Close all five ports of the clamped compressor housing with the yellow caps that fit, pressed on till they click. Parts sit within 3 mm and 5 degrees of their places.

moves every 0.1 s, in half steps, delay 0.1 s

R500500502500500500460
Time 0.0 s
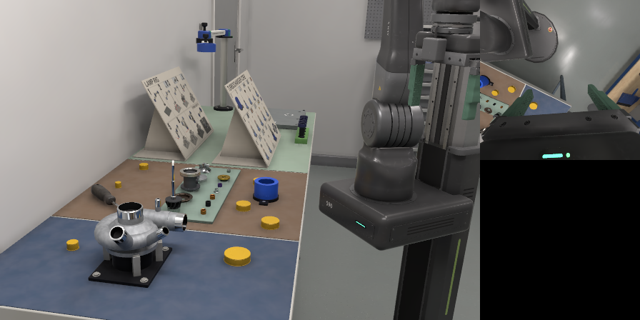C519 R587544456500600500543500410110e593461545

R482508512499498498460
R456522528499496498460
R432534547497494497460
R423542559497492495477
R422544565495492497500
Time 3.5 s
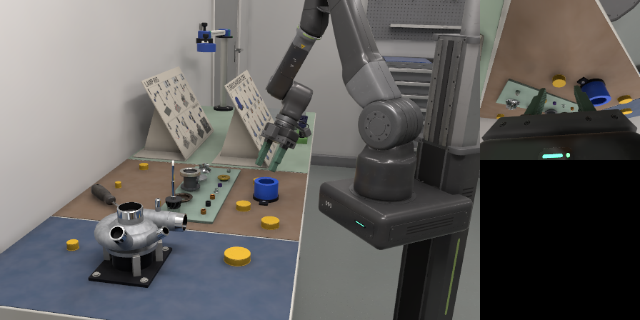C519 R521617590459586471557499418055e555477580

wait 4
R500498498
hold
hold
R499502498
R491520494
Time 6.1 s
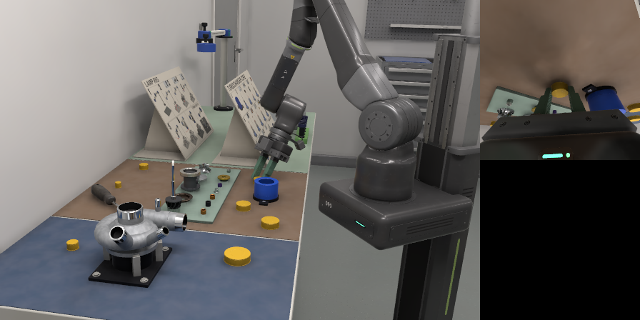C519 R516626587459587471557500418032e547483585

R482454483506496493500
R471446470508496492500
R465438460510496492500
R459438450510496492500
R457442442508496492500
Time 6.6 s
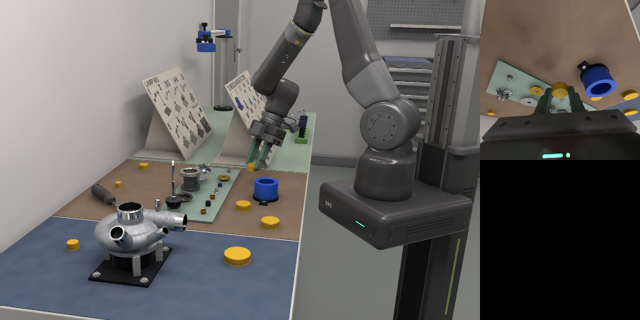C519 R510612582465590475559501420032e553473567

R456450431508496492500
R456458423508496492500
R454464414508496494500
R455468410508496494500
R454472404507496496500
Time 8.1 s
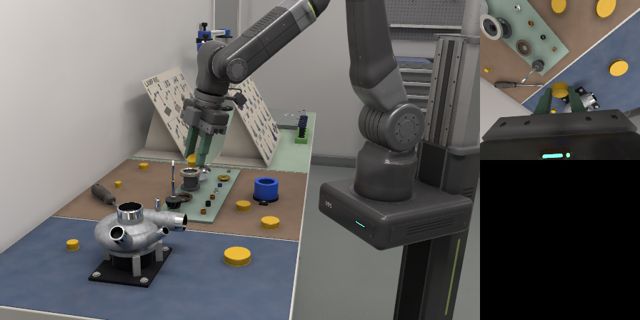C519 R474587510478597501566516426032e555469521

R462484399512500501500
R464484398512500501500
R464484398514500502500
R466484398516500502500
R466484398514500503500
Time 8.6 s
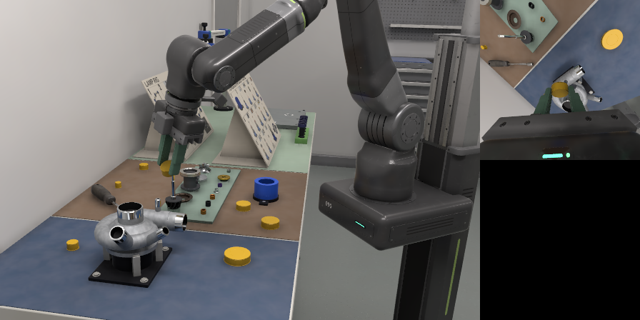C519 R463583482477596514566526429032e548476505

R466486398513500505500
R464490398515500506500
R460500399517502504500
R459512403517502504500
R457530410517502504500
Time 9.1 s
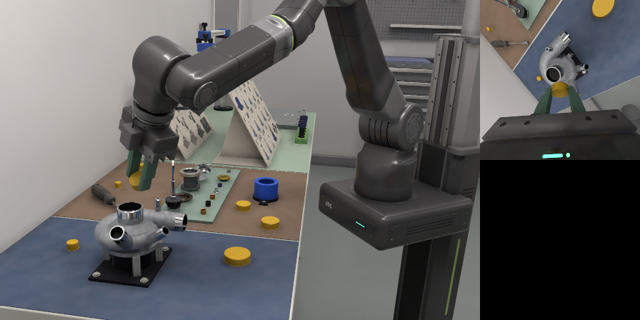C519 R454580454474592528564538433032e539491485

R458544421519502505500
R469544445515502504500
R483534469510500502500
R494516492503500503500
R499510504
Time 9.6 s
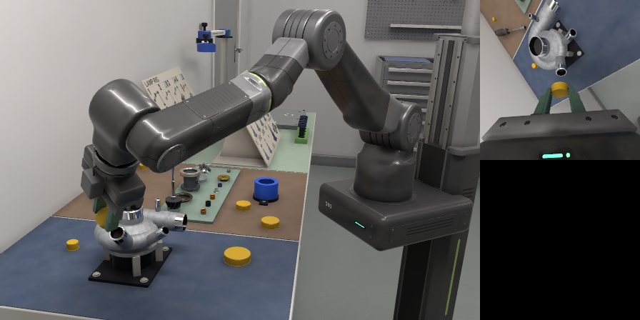C519 R445590436472586542561550439032e531516467

hold
R501500504
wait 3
R501498504
R502496507
R502496507
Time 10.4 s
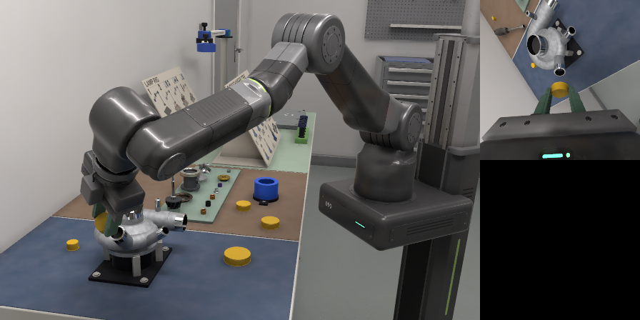C519 R444592436471586542561550439032e530517467

hold
R501500504
hold
hold
R504508509
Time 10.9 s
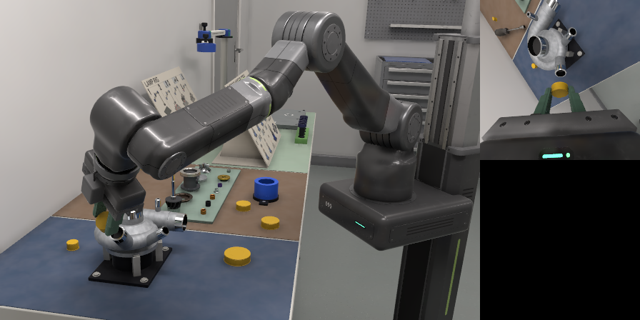C519 R445592437471586542561550439032e530516468

R508520518
R508526525
R510526525
R507520522
R504514517
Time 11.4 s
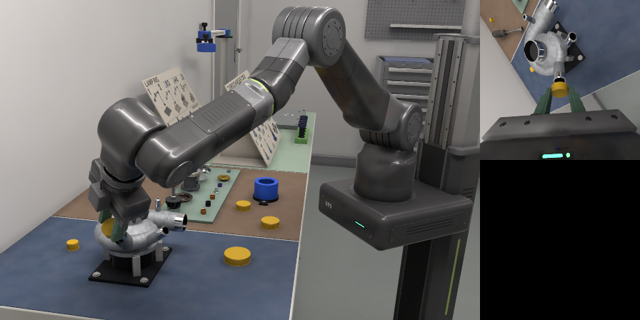C519 R446597441471586542561550439032e531514469

R504510516
R504510516
R504510516
R504512516
R503510513
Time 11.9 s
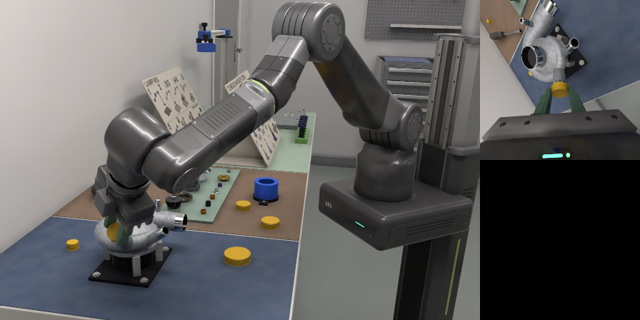C519 R447601445471586542561550439032e531512471

R504512516
R504514516
hold
R504506507
R502498499
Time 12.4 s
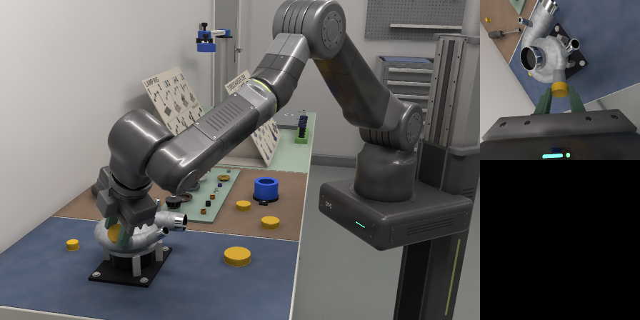C519 R447601445470586541561551439032e531511471

R502494499
R500494498500502498500
hold
R502494500500500500500
hold
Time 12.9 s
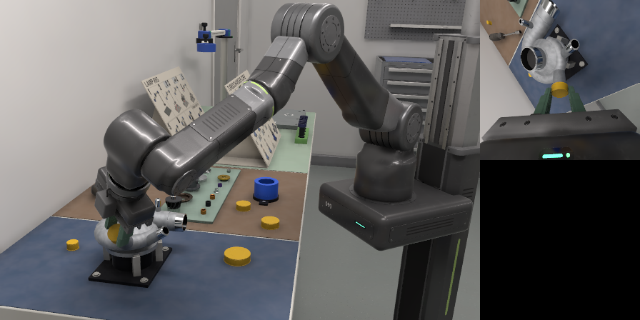C519 R447601445472586543561550438032e530513471

hold
R502494499500500500517
hold
hold
hold
hold
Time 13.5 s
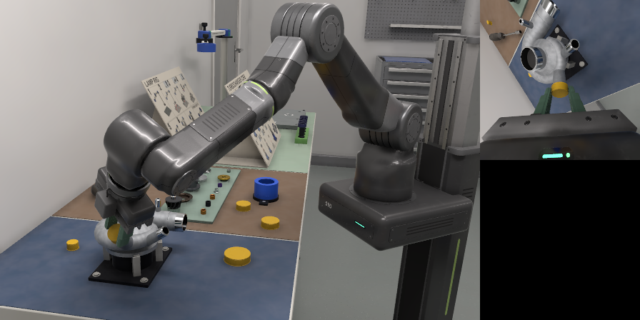C519 R447601445472586542561550439038e530513471

hold
R500500502
R498488491
R497472479
R501454480492496498500
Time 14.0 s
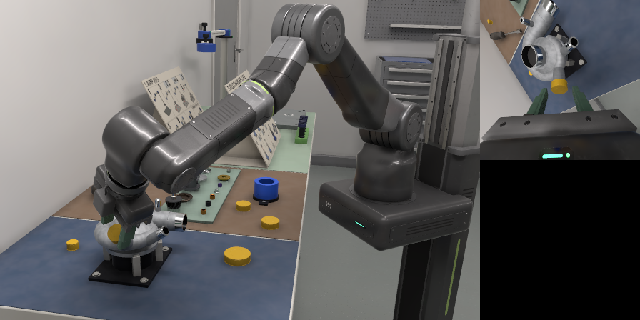C519 R447599443472586542561550439049e530513470

R508440494485492496500
R505434530479490495500
R495442567475490492490
R484462593477490492500
R478482604483492494500
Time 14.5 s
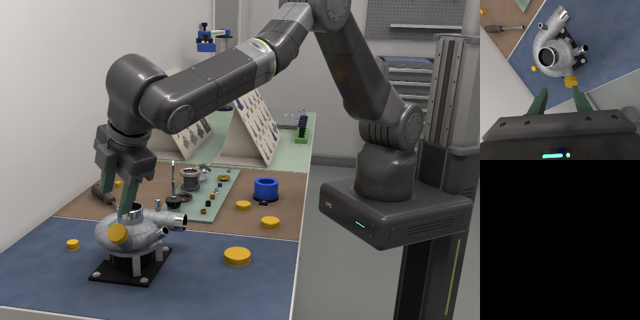C519 R446585450474593526568537436049e534500480

R477498608487496495500
R476504609489498495500
R476508609491498496500
R476512609490496498500
R475516607488496499500
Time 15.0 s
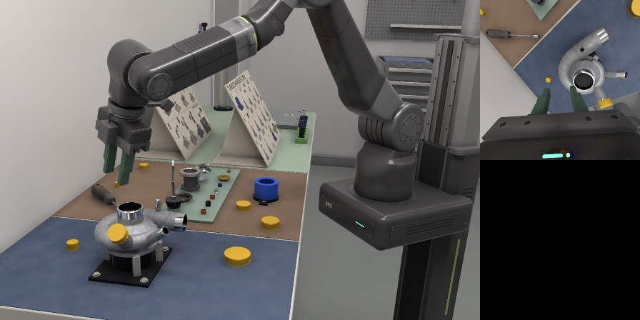C519 R439586478478596514572526436039e531490498

R475520607488498499500
R475524605488498499500
R477526606488498499500
R477528606490498499500
R479530604490498499500
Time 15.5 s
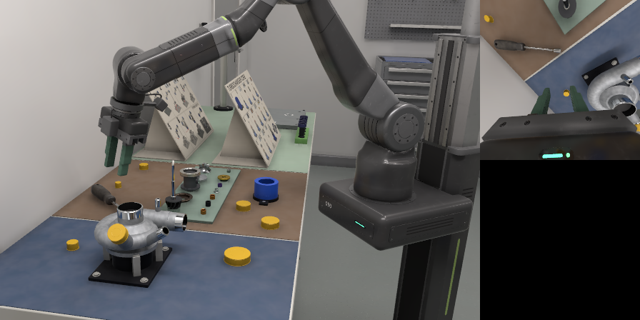C519 R432592506478598502574517435039e525489513

R482532603488500499500
R486532604488500499500
R486532604490498499500
R486534604489498501500
R484536603489500503500
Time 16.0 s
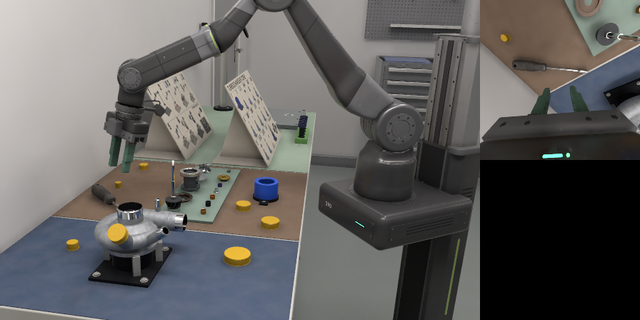C519 R427601534480597491575510435039e517493529

R482534603489500503500
R482534601489498501500
R482536601487498503500
R484538601487498503500
R487536600487498503500
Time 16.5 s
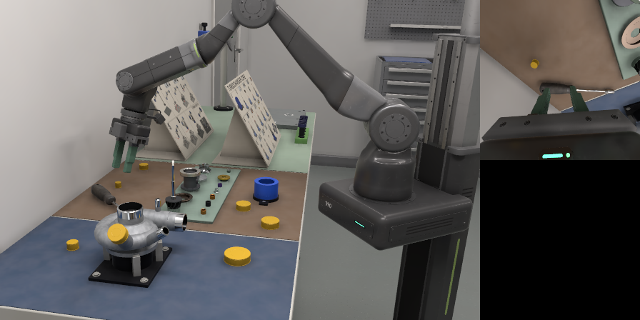C519 R421611562478595480576504435039e509502547

R492528580487498503500
R498520557491500504500
R501510529495500503500
R502502509
hold
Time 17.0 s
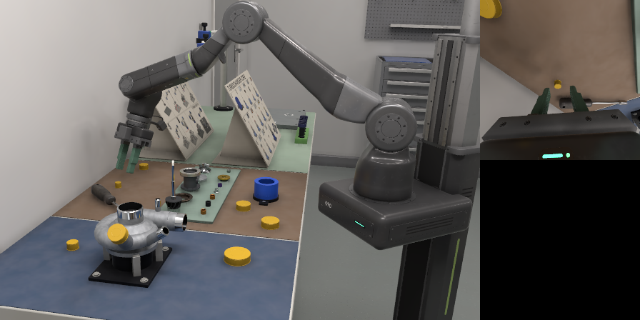C519 R419618578476593471577500436039e504512561

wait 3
R503498497
hold
R503496497
hold
hold
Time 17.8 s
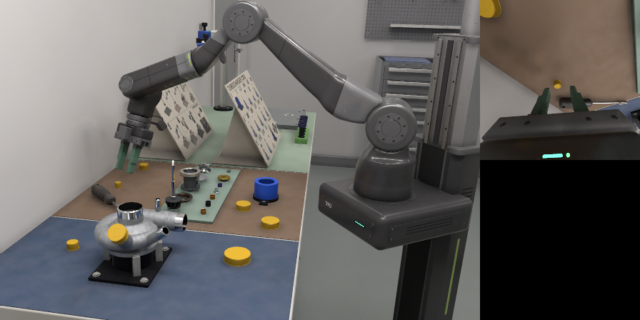C519 R419618578476593471576500435039e505512561

R491512496
R480524491
R482530489
R490528491
R496526493
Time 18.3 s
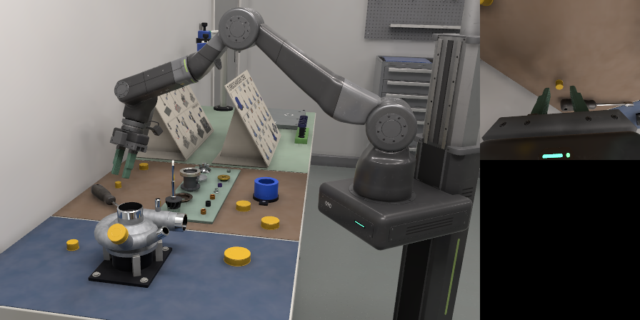C519 R416622576476593471576500436039e502516560

R496522491
R498514493
R499510496
hold
hold
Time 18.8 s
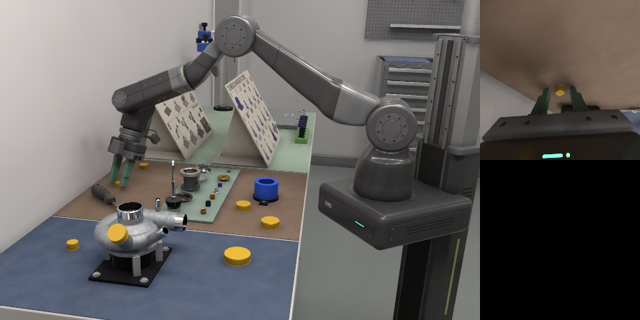C519 R415628575476593471576500435039e499520560

R502496499500500500461
hold
hold
hold
hold
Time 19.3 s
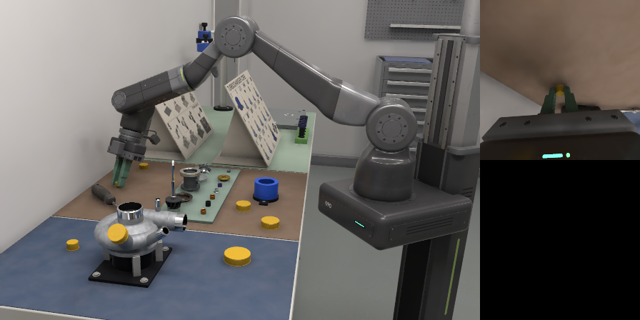C519 R415628574476593471576500435016e499520560

hold
R502496499
R502480499
R503464497
R515452481502498500500
R526450461
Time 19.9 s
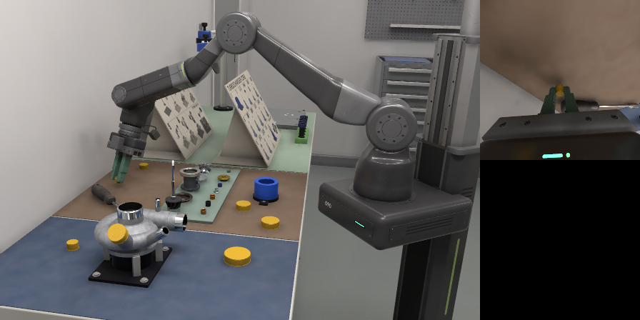C519 R415623574476593471576500436016e500518559

R538442440502498500500
R548440426502496499500
R553442414502494499500
R554448411500494498500
R554454409500494498500
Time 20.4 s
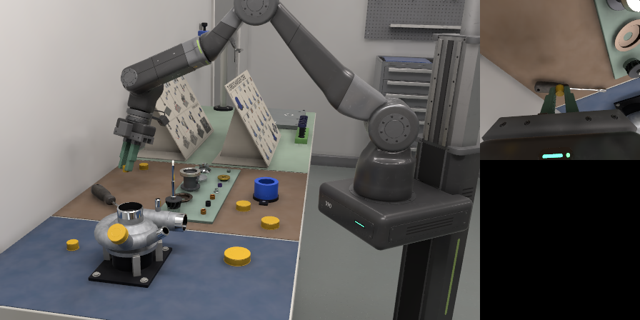C519 R426609556477593473579501438016e510501549

R553456406501494496500
R552456404499492498500
R550458403499492498500
R550462403498492500500
R548466401500492500500
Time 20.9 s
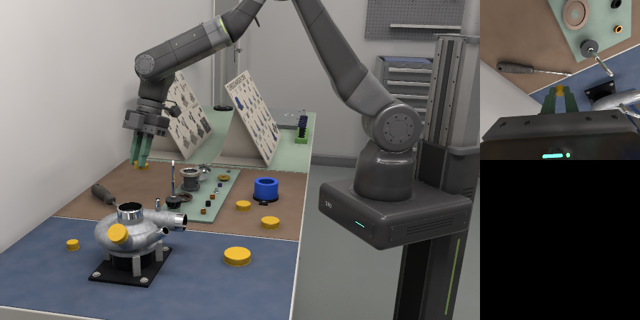C519 R439597530481594471582500443016e523487536

R547468398500490500500
R548472395498490500500
R544476394498490501500
R542480393498490501500
R540482393498490501500
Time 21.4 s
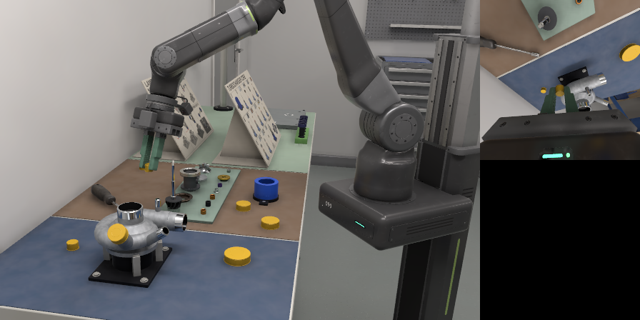C519 R451590503482593469587500451016e535479525

R537484396498490501500
R529488419498490501500
R520492445
R511500474498496500500
R506506493
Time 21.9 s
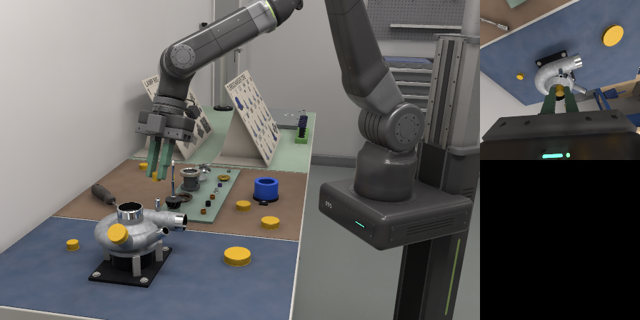C519 R459587481484593467590500457016e541477516

R502506500
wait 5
R501500502
hold
hold
hold
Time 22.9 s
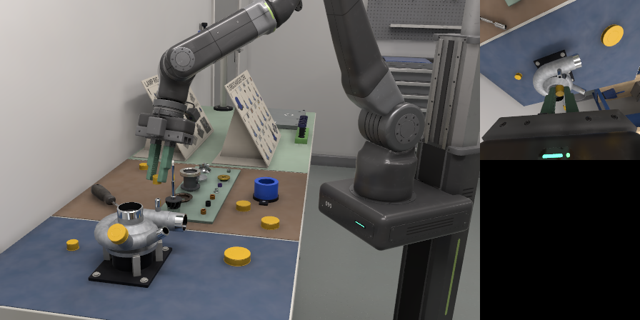C519 R459589481485593466591500458016e541477515

R504526501
R504550499
R502546499
R502524500
R503514503
R502516500
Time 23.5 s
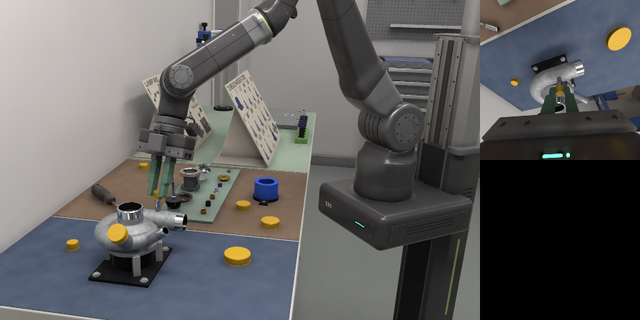C519 R459597481485593466591500458016e537480514

R502518500
R502518500
R502514500
R503516503
R503516503
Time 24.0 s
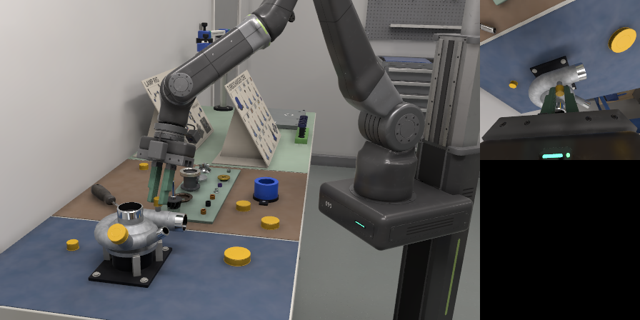C519 R459601481484593466591500458016e535482513

hold
R503506503
R503496503
R503494503
hold
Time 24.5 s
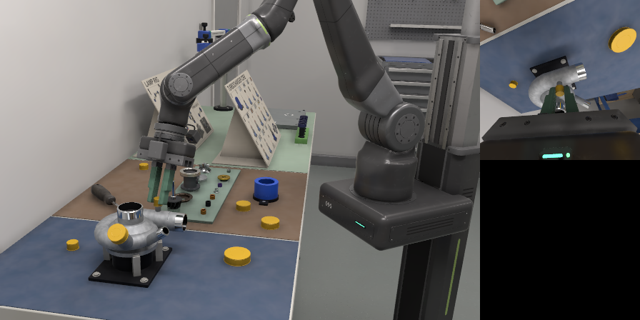C519 R459601481484593466591500458016e535482513

hold
R503492503500500500517
hold
hold
hold
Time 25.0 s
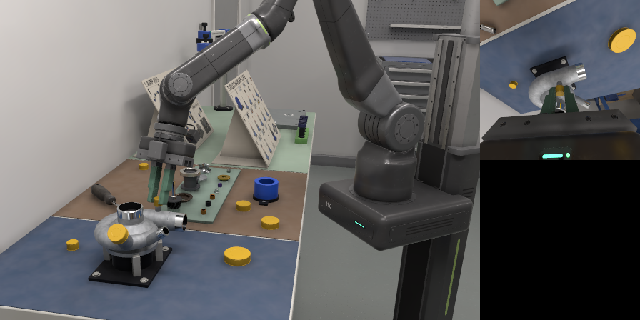C519 R459601481485593466591500458022e535481513

R502496500
hold
R500488500
R502468500
R509454504499498504500
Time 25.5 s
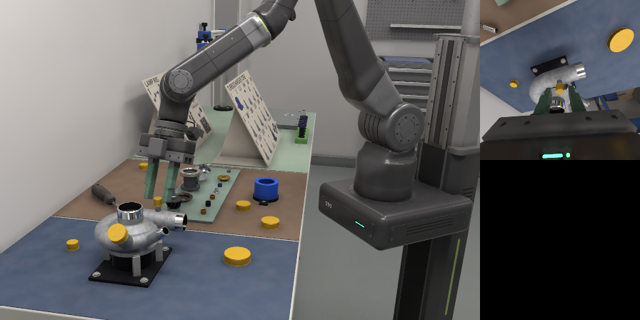C519 R459598481485593466591500458033e536481513

R522456510496490507500
R547470516494482509500
R582488519490476506500
R606508515491474504540
R610526507493472502540
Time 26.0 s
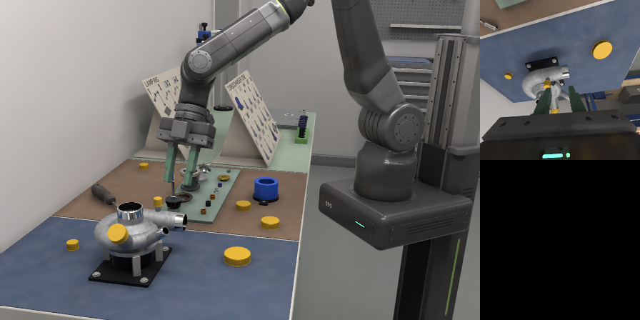C519 R472591485485590459596503471033e546474519

R604548498494470500540
R595566491494470499540
R582580488495470497500
R567590482495470495500
R548580481497474495500
